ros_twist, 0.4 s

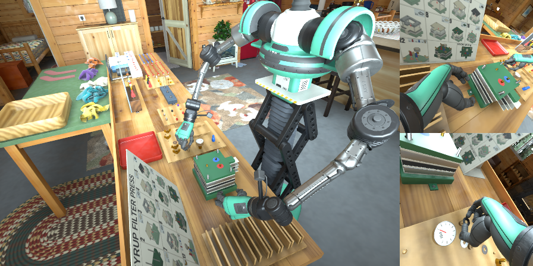R 453 -141 25, 0 0 -100, 82 58 0, 9, tips 18 29 107, 18 62 109, 6 44 67, -10 41 60, -22 40 54. L 449 246 87, -35 -76 -56, -94 30 17, 45, tips 15 -17 124, 24 -77 125, 7 -77 125, -10 -40 66, -21 -40 59. Base. Camera 735 661 719, -33 -74 -58, -90 44 -5

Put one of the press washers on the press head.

right_twist: {linear: {x: 0.012, y: 0.105, z: 0.142}, angular: {x: 0.00, y: 0.00, z: 0.00}}
right_gripper: {position: 0.006}
right_thumb: {thumb_x: 0.000, thumb_y: 0.000, thumb_z: 0.000}
right_index: {index_x: 0.000, index_y: 0.000, index_z: 0.000}
right_middle: {middle_x: 0.000, middle_y: 0.000, middle_z: 0.000}
right_ring: {ring_x: 0.000, ring_y: 0.000, ring_z: 0.000}
right_little: {little_x: 0.000, little_y: 0.000, little_z: 0.000}
left_twist: {linear: {x: 0.000, y: 0.000, z: 0.000}, angular: {x: 0.00, y: 0.00, z: 0.00}}
left_gripper: {position: 0.045}
left_thumb: {thumb_x: 0.000, thumb_y: 0.000, thumb_z: 0.000}
left_index: {index_x: 0.000, index_y: 0.000, index_z: 0.000}
left_middle: {middle_x: 0.000, middle_y: 0.000, middle_z: 0.000}
left_ring: {ring_x: 0.000, ring_y: 0.000, ring_z: 0.000}
left_little: {little_x: 0.000, little_y: 0.000, little_z: 0.000}
cmd_vel: {linear: {x: 0.000, y: 0.000}, angular: {z: 0.000}}
